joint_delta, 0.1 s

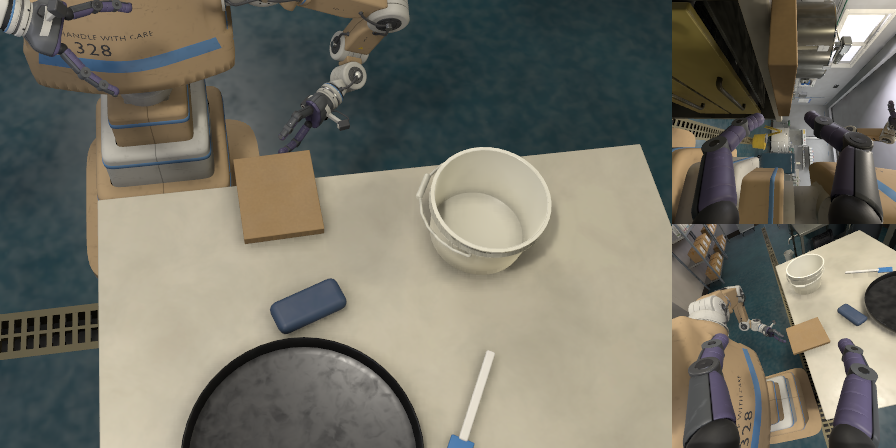R joints 120 28 -52 112 -63 28 -128, 280 19 463, 2 83 -55, 92 -23 -31, 126, tips 0 -74 146, 0 74 147. L joints 1 69 -100 96 77 43 -126, 200 299 13, 69 -73 -1, 4 2 100, 47, tips 0 32 146, 0 -31 147. Torso joints 348. Camera 1212 210 1529, -46 10 -88, 14 99 4

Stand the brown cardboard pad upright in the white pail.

L519494540519435482460501t500500501i500499500
